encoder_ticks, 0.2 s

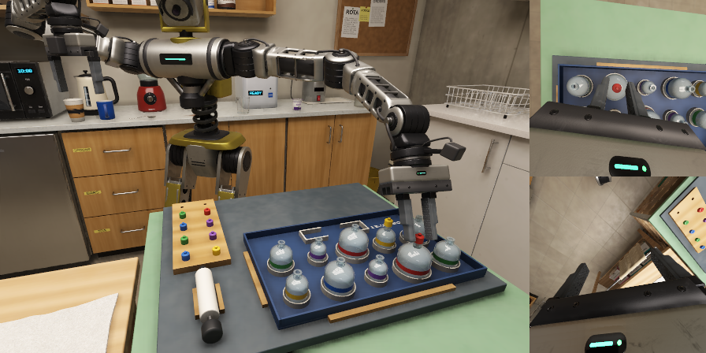R joints 112 31 -89 103 -69 97 -106, 393 -90 1130, 0 0 -100, 0 100 0, 110. L joints 72 80 -91 52 -78 43 -5, 443 710 912, 45 22 -87, 44 -90 0, 30. Torso joints 440. Base. Camera 956 593 1207, -87 -30 -38, -33 94 0
3326,2400,1032,3222,1268,3154,840,110,2871,2958,1007,2640,1160,2541,1994,30,440,0,0,2048

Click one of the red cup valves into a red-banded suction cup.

3325,2400,1031,3222,1268,3154,840,110,2872,2959,1007,2642,1158,2541,1996,30,440,0,0,2048
